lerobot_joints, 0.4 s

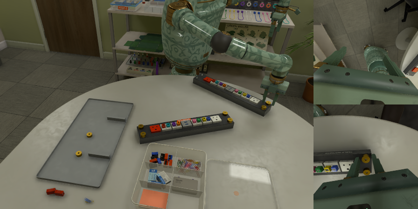R joints 94 17 -103 56 -113 88 -83, 628 -155 53, 0 0 -100, 99 12 0, 35. L joints 105 65 -83 119 138 -121 97, 435 293 234, 0 0 -100, 0 -100 0, 110. Torso joints 256. Base. Camera 848 -1253 763, -52 60 -61, 75 66 1
{"right_j1.pos": 94.3, "right_j2.pos": 17.3, "right_j3.pos": -103.0, "right_j4.pos": 56.0, "right_j5.pos": -112.9, "right_j6.pos": 87.6, "right_j7.pos": -83.5, "right_grip.pos": 32, "left_j1.pos": 105.2, "left_j2.pos": 64.6, "left_j3.pos": -83.3, "left_j4.pos": 119.4, "left_j5.pos": 138.4, "left_j6.pos": -121.4, "left_j7.pos": 97.2, "left_grip.pos": 100, "t1.pos": 256.0, "forward.pos": 0.0, "left.pos": 0.0, "turn_left.pos": 0.0}

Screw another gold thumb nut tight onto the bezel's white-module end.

{"right_j1.pos": 95.8, "right_j2.pos": 16.5, "right_j3.pos": -106.8, "right_j4.pos": 55.5, "right_j5.pos": -108.9, "right_j6.pos": 85.6, "right_j7.pos": -128.9, "right_grip.pos": 32, "left_j1.pos": 105.2, "left_j2.pos": 64.6, "left_j3.pos": -83.3, "left_j4.pos": 119.4, "left_j5.pos": 138.5, "left_j6.pos": -121.4, "left_j7.pos": 97.2, "left_grip.pos": 100, "t1.pos": 256.0, "forward.pos": 0.1, "left.pos": 0.2, "turn_left.pos": 0.0}
